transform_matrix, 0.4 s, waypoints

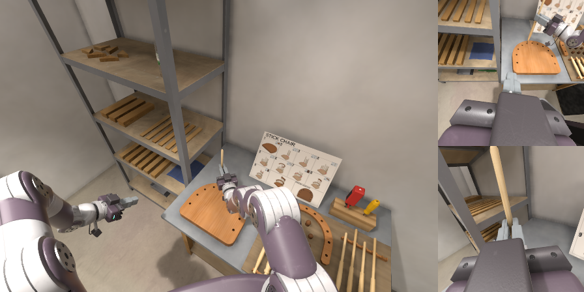R 666 -176 1002, 100 2 1, 2 -100 0, 10. L 511 224 1074, 50 -65 -57, -81 -59 -3, 0. Base. Camera 25 -17 1777, 71 -16 -69, -22 -98 0
right matrix: -0.009 0.022 1.000 0.666 0.002 -1.000 0.022 -0.176 1.000 0.002 0.009 1.002; gripper: 0.010
left matrix: 0.317 -0.808 0.497 0.511 -0.478 -0.589 -0.652 0.224 0.819 -0.031 -0.573 1.074; gripper: 0.000
base: 0.000 0.000 0.000

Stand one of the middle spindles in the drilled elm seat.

right matrix: -0.005 0.019 1.000 0.667 0.003 -1.000 0.019 -0.177 1.000 0.004 0.005 0.981; gripper: 0.000
left matrix: 0.317 -0.808 0.497 0.511 -0.480 -0.588 -0.651 0.224 0.818 -0.032 -0.574 1.074
base: 0.000 -0.001 0.001
